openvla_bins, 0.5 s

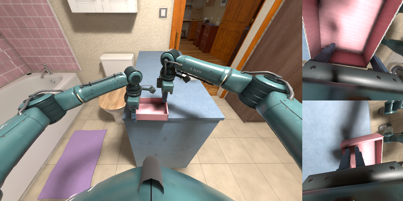R 68 -9 547, -3 75 66, -2 66 -75, 14. L -82 63 547, -4 78 62, -1 62 -78, 96. Base. Head 0 42. Camera 1289, 0 -74 -67

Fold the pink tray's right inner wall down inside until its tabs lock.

134 135 138 129 128 128 33 128 126 130 128 128 128 223 128 128 128 128 128
